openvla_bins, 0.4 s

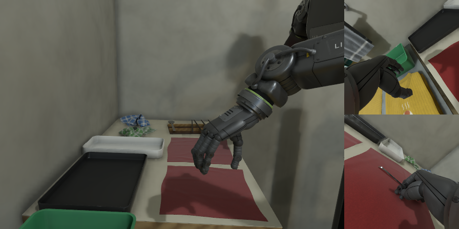R 161 129 1012, -28 93 22, -91 -33 23, 0, tips 13 48 100, 20 40 105, 4 35 101, -8 36 47, -18 35 43. L 87 94 474, -2 97 24, 99 -1 12, 50, tips 12 -8 104, 18 -71 106, 3 -71 105, -10 -71 102, -23 -73 92. Base. Camera 373, 2 -97 -24

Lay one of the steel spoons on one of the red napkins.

128 130 127 127 142 132 0 127 125 130 128 129 128 128 128 128 128 128 128 128 128 128 128 128 128 128 128 128 159 128 128 128 128 128 128 128 128 128 128 128 128 128 128 128 128 128 128
